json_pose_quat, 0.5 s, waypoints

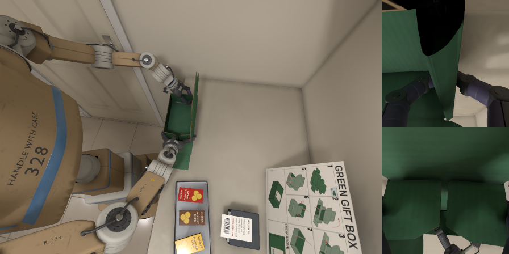R 435 108 871, 24 70 -67, -95 31 -1, 126, tips 0 -82 142, 0 79 143. L 529 295 875, 52 -15 -84, 28 96 0, 4, tips 0 13 143, 0 -7 141. Base. Camera 475 -223 1670, 3 41 -91, 99 -16 -4
{"right": {"position": [0.435, 0.108, 0.871], "rotation": [0.332, -0.539, 0.738, 0.235], "gripper": 0.126, "thumb": [0.000, -0.082, 0.142], "index": [0.000, 0.079, 0.143]}, "left": {"position": [0.529, 0.295, 0.875], "rotation": [0.280, 0.138, 0.949, -0.040], "gripper": 0.004, "thumb": [0.000, 0.013, 0.143], "index": [0.000, -0.007, 0.141]}, "base": [0.000, 0.000, 0.000]}

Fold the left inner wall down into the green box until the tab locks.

{"right": {"position": [0.436, 0.109, 0.871], "rotation": [0.329, -0.535, 0.741, 0.238], "thumb": [0.000, -0.066, 0.148], "index": [0.000, 0.055, 0.151]}, "left": {"position": [0.524, 0.302, 0.866], "rotation": [0.322, 0.133, 0.937, -0.033], "gripper": 0.000, "thumb": [0.000, -0.003, 0.136], "index": [0.000, 0.010, 0.133]}}
